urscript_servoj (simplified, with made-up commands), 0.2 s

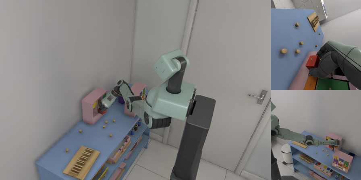R joints 51 55 29 46 -95 -147, 623 -426 102, 51 -4 -86, 9 100 0, 30, tips 20 22 149, 20 88 150, 8 54 76, -14 52 68. Torso joints 666. Base. Camera -113 918 1375, 27 -77 -57, -92 -38 8
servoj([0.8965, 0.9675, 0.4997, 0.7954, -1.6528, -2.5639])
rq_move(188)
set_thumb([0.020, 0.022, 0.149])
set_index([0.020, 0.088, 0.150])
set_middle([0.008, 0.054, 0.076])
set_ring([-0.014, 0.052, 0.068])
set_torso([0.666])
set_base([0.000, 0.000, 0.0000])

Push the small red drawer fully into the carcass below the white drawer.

rq_move(189)
set_thumb([0.019, 0.022, 0.149])
set_index([0.020, 0.089, 0.150])
